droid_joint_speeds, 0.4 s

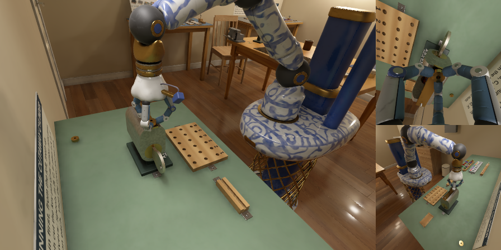R joints 22 39 34 77 -22 71 20, 596 -11 173, -1 0 -100, 99 -11 -1, 19, tips 0 -18 132, 16 8 131, -15 8 131. Torso joints 494. Base. Camera 767 443 514, -44 -69 -58, -87 49 7

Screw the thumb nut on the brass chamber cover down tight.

[-0.28, -0.09, -0.47, 0.00, 0.30, -0.04, 2.05, 0.97, 0.000, 0.000, 0.000, 0.000, 0.000, 0.000, -0.002, -0.003, 0.001, -0.001, 0.000, 0.000, 0.000]
